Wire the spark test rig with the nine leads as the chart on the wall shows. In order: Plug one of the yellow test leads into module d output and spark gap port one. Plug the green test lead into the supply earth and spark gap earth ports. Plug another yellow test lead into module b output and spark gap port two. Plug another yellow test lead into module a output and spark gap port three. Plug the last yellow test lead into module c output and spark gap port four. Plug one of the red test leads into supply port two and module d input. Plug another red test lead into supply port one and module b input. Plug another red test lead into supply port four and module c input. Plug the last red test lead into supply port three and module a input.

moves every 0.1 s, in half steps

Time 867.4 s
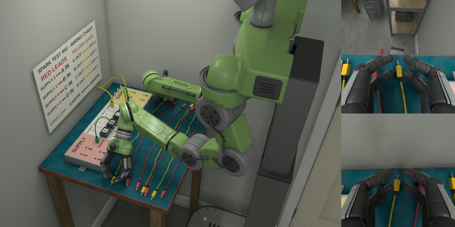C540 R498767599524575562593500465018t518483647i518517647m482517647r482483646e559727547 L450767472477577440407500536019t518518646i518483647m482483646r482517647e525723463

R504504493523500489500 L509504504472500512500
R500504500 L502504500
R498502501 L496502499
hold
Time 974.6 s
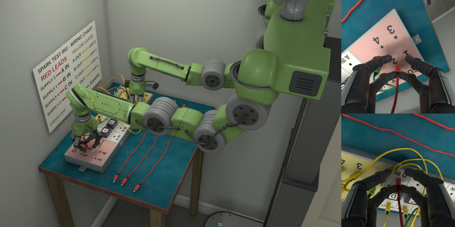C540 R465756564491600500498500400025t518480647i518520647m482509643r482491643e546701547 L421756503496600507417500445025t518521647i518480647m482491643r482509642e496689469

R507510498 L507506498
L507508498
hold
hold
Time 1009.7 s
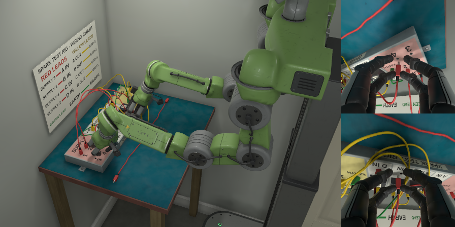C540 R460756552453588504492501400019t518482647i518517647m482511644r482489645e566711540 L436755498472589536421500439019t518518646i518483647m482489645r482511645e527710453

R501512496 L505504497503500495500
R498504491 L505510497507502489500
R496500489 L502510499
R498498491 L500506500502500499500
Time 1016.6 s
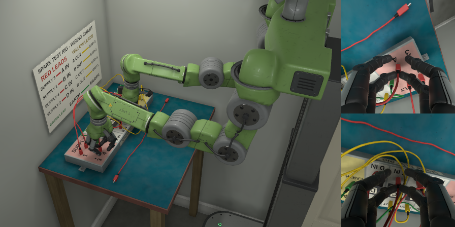C540 R459755550491600501492500400024t518480647i518520647m482508643r482491643e542695542 L436755498495600507421500439024t518520646i518480647m482492643r482509643e511697464

R504502499 L502504500
R505506497 L501508502
R507512498 L504512501
R507518498500500498500 L504518499
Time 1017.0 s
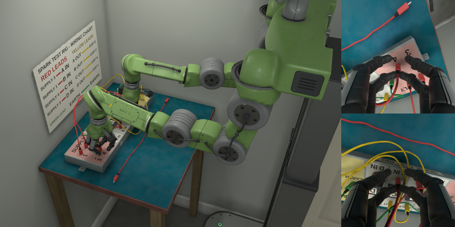C540 R459755550490599501492500400024t518480647i518520647m482508643r482491643e542696541 L436755499494600507421500439025t518520646i518480647m482491642r482509643e510697464

R507524498 L505524497
R506530499 L507528498
R508534502 L509532498
R507534504 L509534498
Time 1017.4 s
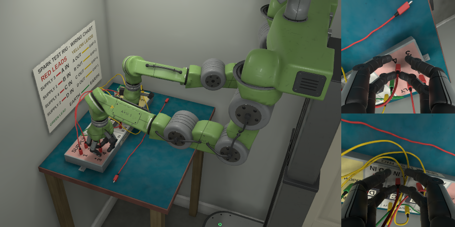C540 R460757550489599501492500400024t518480647i518520647m482508642r482490642e543697541 L436757498493599508421500439025t518520646i518480647m482491642r482509642e511698463

R506532501 L504532499
R503530497 L502530499
R505530495 L503528495
R510526494 L504526491
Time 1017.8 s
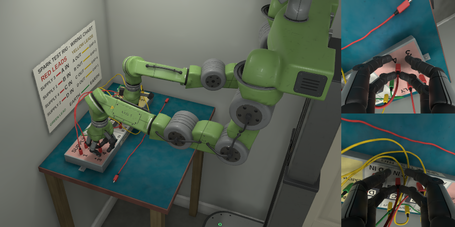C540 R459757550488599501492501400024t518480647i518520647m482508641r482490641e542697541 L436757499493599509421500439025t518520646i518480647m482491641r482509641e511698463

R507516498 L504516493
R502506500 L502504499
R502496500 L502496500
R502492500 L502490500
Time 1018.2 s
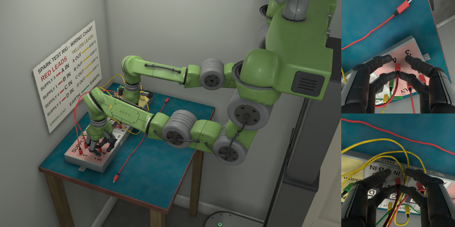C540 R459757550490599501492500400024t518480647i518520647m482508642r482491642e542696541 L436757499494600508421500439025t518520646i518480647m482491642r482509642e510698464

R502492499
R502494499 L504494499
R504502499 L504502499
R506508499 L507508498
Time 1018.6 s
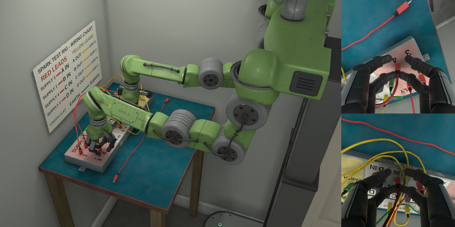C540 R459756550491600501492500400024t518480647i518520647m482508643r482491643e542696541 L436756499495600507421500439025t518520646i518480647m482491642r482508643e510697464

R506510499
L505510497
hold
hold
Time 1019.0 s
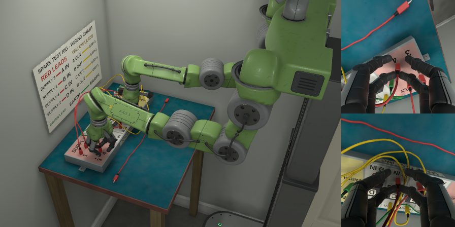C540 R459756550490600501492500400024t518480647i518520647m482508643r482491643e542696541 L436756499494600508421500439025t518520646i518480647m482491642r482508642e510698464

Rt500503500i500498500m500503502r500498502 L502510499t500499500i500502500m500499502r500503502
R502508500t500504499i500495499m500504503r500496503 Lt500498499i500503499m500494503r500505503
R502506500t500507497i500490497m500499501r500501501 L502508499t500493498i500510497m500501501r500498501
Rt500501500i500499500m500509504r500491504 L504506499t500488496i500517494m500509498r500490497
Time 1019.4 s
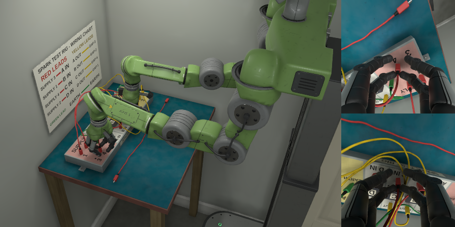C540 R459757550491600501492500400016t518484646i518516646m482511644r482488644e542696541 L436757499495600508421500439019t518518646i518483646m482488644r482511644e510698464

R502500499m500510503r500491503 L502500500t500495498i500508497m500505499r500494498
R504498499m500511503r500490503 L504498499t500504502i500494503m500493503r500508503
R504490499m500505501r500497501 L504494499m500491503r500510503
R504484499m500500499r500501500 L504488499i500491503m500491503r500512503
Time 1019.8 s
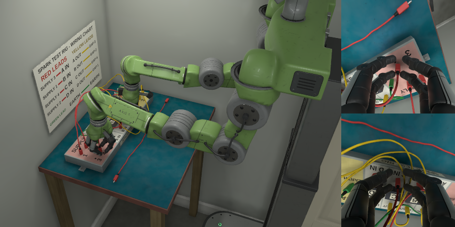C540 R459756550491600501492500400018t518483647i518517646m482520647r482480647e542696541 L436756499495600507421500439014t518516646i518486646m482485646r482514646e510697464

R504480499m500498499 L504482499m500496501r500505501
R504474499500498500500 L504478499498502500500i500499500m500500499r500501500
R508458500m500499500 L507470498496504499500m500501499r500498499
R513444499502496499500 L509460496496506501500
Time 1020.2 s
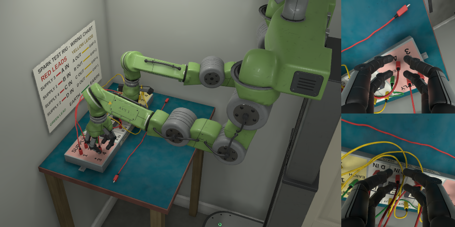C540 R460750550491600501493500400019t518483647i518517647m482518646r482482647e543694541 L436752498495600506420500440019t518518646i518482646m482482646r482519647e510695464

R521440505506490493500 L513458491490510500500m500501500
R532446514507486489500 L514462485484514498500r500499500
R541462526510480484500 L513474479476522496500
R551478535511474478500 L517488473470528497500
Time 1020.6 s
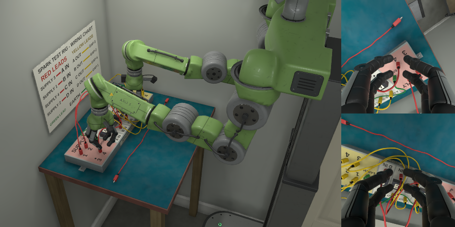C540 R466739553497600506503506400019t518483647i518517647m482518646r482482647e544688541 L439744495497600495414495450019t518518647i518482647m482483646r482518646e511691465

R558490543514468475500 L518496469466530496500
R561496545514466475500 L518502467464532496500
R561498545515466473500 L519504465462534495500
R561500545517466473500 L521506466462534495500
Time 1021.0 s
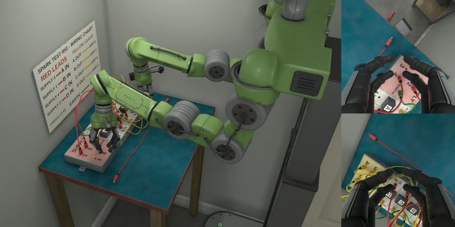C540 R478738563512598517528513405019t518483647i518517647m482518646r482482647e547687542 L442744488496596471404488474019t518518647i518482647m482483646r482517646e512692468

R561500545517466473500 L520508468462534495500
R559502547517466473500 L520508470464534496500
R552508547517466471500 L519510472466530496500
R544518548517466471500 L518516476470528497500
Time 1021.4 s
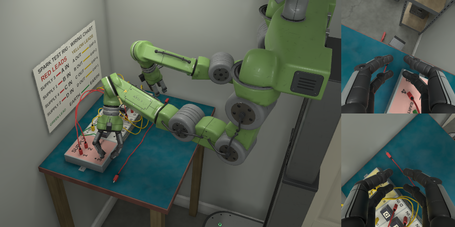C540 R490738574523591533553517417019t518483647i518517647m482518646r482482647e551691542 L446746480490586449401489501019t518518647i518482647m482483646r482517646e517697470

R533530551517464471500 L514522483472526497500
R524540553517464471500e504550501 L509526488476522498500e509516504
R518548554517462471500 L509530490478518497500
R514552553519462474500 L510532492480518497500
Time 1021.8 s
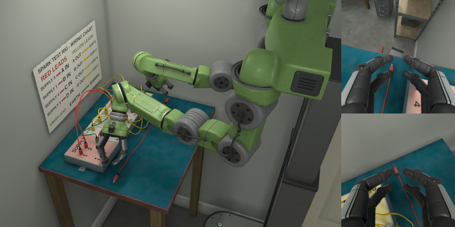C540 R495746586530581551576512436019t518483647i518518647m482518646r482482647e552701542 L448751477483575436402494519019t518518647i518482647m482483646r482517646e521702471

R513554548519462474500 L512534493482518498500
R514552544516464475500 L512532493482516500500
R514546534515470481500 L512530493485514501500
R515538524512478486500 L512528493488512499500
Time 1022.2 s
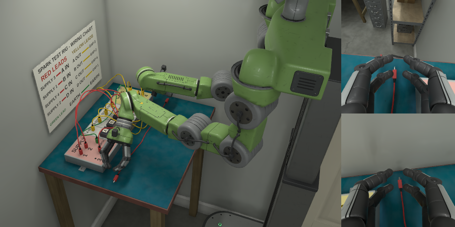C540 R497756596529568567591503458019t518483647i518518647m482518646r482482647e556711542 L449758476476567430405498531019t518518647i518482647m482483646r482517646e524707471

R512528511508484492500 L512520495492508498500
R508518502505492495500 L509512498496504499500
R507510498502496499500 Le505520497
Le503518497
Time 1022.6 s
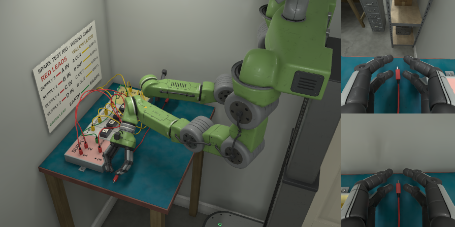C540 R499761598527564572594500465019t518483647i518518647m482518646r482482647e558714541 L451761475474564428406501535019t518518647i518482647m482483646r482517646e526710470

L502500499
hold
R500500498 L502500499
R499512496500502500500 L502508500500492502500
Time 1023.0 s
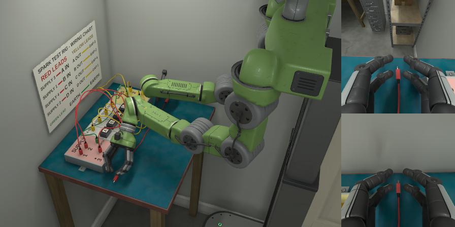C540 R499761597527564572594500465019t518483647i518518647m482518646r482482647e558715541 L451762475474564428406501535019t518518647i518482647m482483646r482517646e526711470

R498524493 L501520504500484502500
R499526496 L501524504502488500500
R500522498 L501522502
R502516499 L502516499
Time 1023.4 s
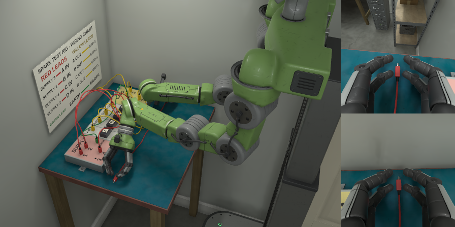C540 R498766597528564571593500464019t518483647i518518647m482518646r482482647e557715541 L451766476479564427404500528019t518518647i518482647m482483646r482517646e523710473

R504510499 L503510497
R502504499 L502504499
hold
hold
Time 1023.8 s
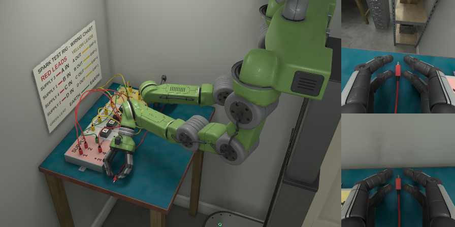C540 R498767597528564572593500464019t518483647i518518647m482518646r482482647e557716541 L451768476479565427404500528019t518518647i518482647m482483646r482517646e522711473

hold
hold
hold
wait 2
Lm500515494r500485494
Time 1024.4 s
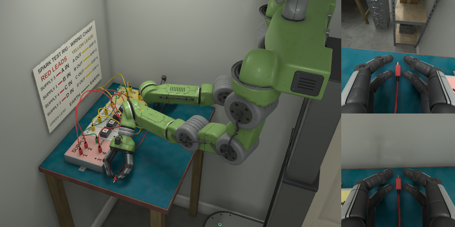C540 R498768597528564571593500464019t518483647i518518647m482518646r482482647e557716541 L451768476479565427404500528019t518518647i518482647m482483646r482517646e523711473

hold
Lm500515494r500485494
Lm500515493r500485493
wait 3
R502498499
hold
hold
Rm500492501r500508500
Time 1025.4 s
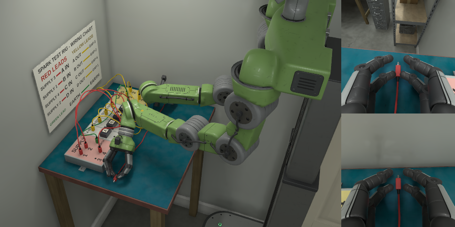C540 R498767597528564571593500464019t518483647i518518647m482518646r482482647e557716541 L451768476479565427404500528019t518518646i518482647m482489644r482512644e523711473

Rm500485494r500515494
R502498500m500485494r500515494
Rm500485493r500515493
Rm500485493r500515493
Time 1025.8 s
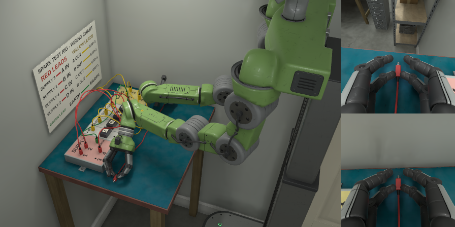C540 R498767597528564571593500464019t518483647i518518647m482511645r482488645e557716541 L451768476479565427404500528019t518518646i518482647m482489644r482512644e523711473

hold
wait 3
R502492499 L502492499
R502484499 L504486499
R503476497497504503500 L504476499504498501500
